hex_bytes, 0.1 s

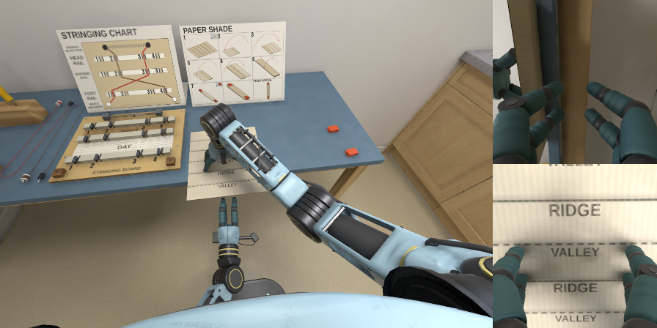R -72 532 394, -2 99 17, 99 0 13, 112, tips 19 -66 131, 19 66 131, -19 68 130, -19 -69 130. L -58 606 272, -4 0 100, 0 100 0, 25, tips 19 21 131, 19 -20 131, -19 -20 131, -19 20 131. Base. Camera 1406, 0 81 59, 100 0 0

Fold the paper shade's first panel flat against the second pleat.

800800800800800800000800800800800800800800800800800800800800800800800800800C4F800800800800800800800800800800800800800800800
